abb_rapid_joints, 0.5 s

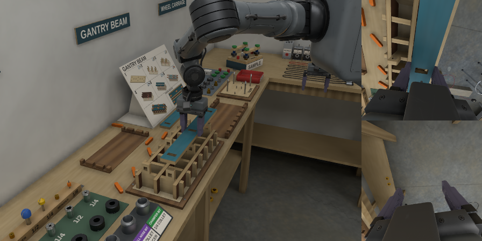R joints 21 3 -16 87 28 -109 13, 533 -197 930, 0 0 -100, -43 -90 0, 94. L joints 73 130 -104 134 -62 -10 56, 104 520 998, 1 0 -100, -56 -83 0, 50. Torso joints 525. Base. Camera -873 726 1551, 88 -15 -46, -17 -98 -1
T_ROB_R: MoveAbsJ [21.4,3.1,-16.1,86.7,28.1,-108.7,13.0], vmax, fine, tool0;
T_ROB_R: g_MoveTo 94.0;
T_ROB_L: MoveAbsJ [72.7,130.0,-103.8,133.7,-62.0,-9.7,56.0], vmax, fine, tool0;
T_ROB_L: g_MoveTo 49.7;
Set_torso [525.3];
Set_base [0.0,0.0,0.0];

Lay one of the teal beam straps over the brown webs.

T_ROB_R: MoveAbsJ [21.4,3.1,-16.2,86.6,28.1,-108.6,13.0], vmax, fine, tool0;
T_ROB_L: MoveAbsJ [73.0,131.1,-109.4,131.6,-57.7,-11.7,51.3], vmax, fine, tool0;
T_ROB_L: g_MoveTo 39.7;
Set_base [0.1,0.0,0.0];
